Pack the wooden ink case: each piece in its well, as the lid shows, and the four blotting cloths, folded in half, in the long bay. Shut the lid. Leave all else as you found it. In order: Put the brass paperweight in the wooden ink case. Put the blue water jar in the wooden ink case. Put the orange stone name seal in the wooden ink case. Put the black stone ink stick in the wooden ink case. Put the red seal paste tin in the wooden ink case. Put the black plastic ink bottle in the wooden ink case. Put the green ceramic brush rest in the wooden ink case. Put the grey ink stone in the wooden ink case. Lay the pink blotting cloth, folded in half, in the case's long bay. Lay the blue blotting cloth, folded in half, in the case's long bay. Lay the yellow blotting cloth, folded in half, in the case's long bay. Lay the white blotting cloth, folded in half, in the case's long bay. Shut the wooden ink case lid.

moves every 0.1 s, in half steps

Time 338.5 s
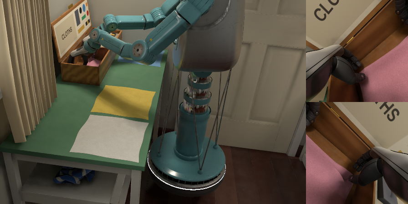C531 R424685661495600501401495512023t515528625i521566625m504566625e518635687 L418685614495600501599505488023t516472624i521434625m504434626e498634560

R502462500 L502462500
R504462501 L504462501e492492489
R506462499e498494516 L506462501
R508462499 L508462499
R510464500 L510464500
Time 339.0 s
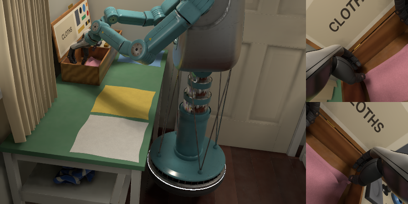C531 R425674661495600501401495512023t515528625i521566625m504566625e517634691 L419674614495600501599505488023t516472624i521434625m504434626e497633558

R510464500 L510464500
R510464500 L510462500
R510462500 L510462500
R508466499e493488519 L508466499
R506470499e490484523 L508472499
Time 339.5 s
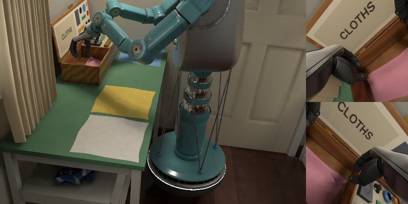C531 R428664660495600501401495512023t515528625i521566625m504566625e517633693 L422664614495600501599505488023t516472624i521434625m504434626e496633556

R506478499e493488517 L506480499
R504486501 L504486499
R502492500 L502492500
hold
hold
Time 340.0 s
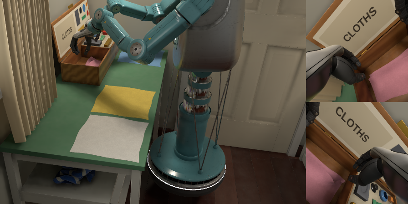C531 R429661660495600501401495512023t515528625i521566625m504566625e516631696 L423661614495600501599505488023t516472624i521434625m504434626e496632556

hold
R500500498
Re507512481
Re514524462
Re516528450
Re516524448
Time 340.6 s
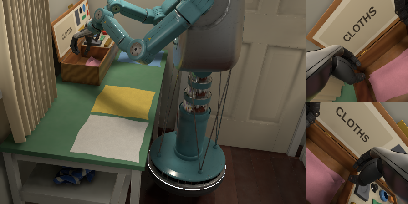C531 R429661660495600500401495512023t515528625i521566625m504566625e518635689 L423661614495600501599505488023t516472624i521434625m504434626e496632556

Re513518454
hold
L500500500
R500500502
hold
R500500500
Rt500499500i500501500m500501500
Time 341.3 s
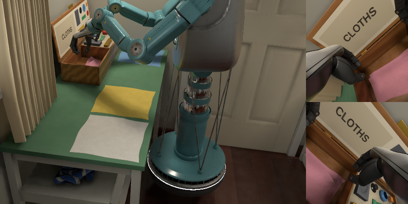C531 R429661660495600501401495512023t515528625i521566625m504566625e520637683 L423661614495600501599505488023t516472624i521434625m504434626e496632556

R506500501t500493500i500507500m500507500
R514500500t500488500i500512500m500512500e508504511
R524500502500502500500t500483500i500516500m500516500e513504522
R532500503500504498500t500482500i500518500m500518500e515506531
R542500503t500481500i500518500m500518500e518506537 L500500500
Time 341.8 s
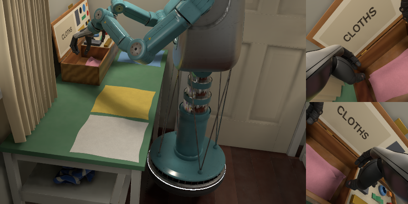C531 R435661661495600501401495514061t515509625i521585625m504585625e522638687 L423661614495600501599505488023t516472624i521434625m504434626e496632556

R548500501498504498500t500482500i500518500m500519500e524508540
R552500502t500482498i500517499m500518500e530510531
R554500504500504498500t500487498e531514519
R554502504500504498500i500506499e534516513
R552502504500506498500e533516511
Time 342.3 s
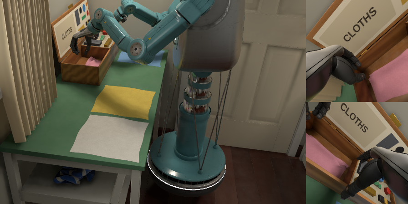C531 R448661662496600500402496517096t515488623i521606624m504605625e530641695 L423661614495600501599505488023t516472624i521434625m504434626e496632556

R552500502
R552500502500504498500
R552500502498504498500
R552500504498504498500
R552500504500504498500
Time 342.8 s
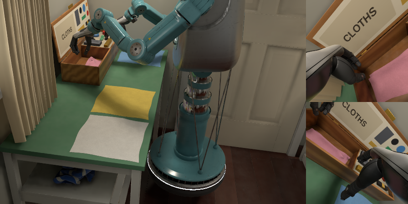C531 R462661663497600500402497521096t515487623i521606624m504606625e539645697 L423661614495600501599505488023t516472624i521434625m504434626e496632556

R552502504500504498500
R550504504500504498500
R548510505500506498500
R545516507
R543520509
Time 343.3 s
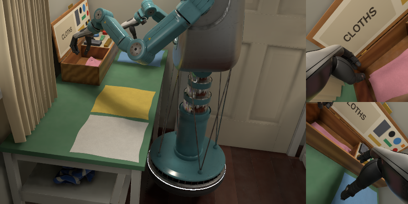C531 R475663664498600500403498525096t515487623i521606624m504606625e550647700 L423661614495600501599505488023t516472624i521434625m504434626e496632556

R539526510
R537530510
R536536514e545494525
R534538513e545492525
R528534513e542492519
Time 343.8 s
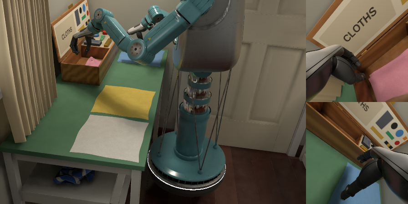C531 R485672667498600500403498525096t515487623i521606624m504606625e562647706 L423661614495600501599505488023t516472624i521434625m504434626e496632556

R525528510e534494513
R517520507e523494510
R512514504
R506508503
hold
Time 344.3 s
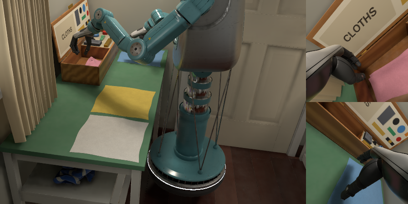C531 R488676669498600500403498525096t515487623i521606624m504606625e568646708 L423661614495600501599505488023t516472624i521434625m504434626e496632556

hold
hold
Re504504490
Re515512470
Re526518451
Re530518440
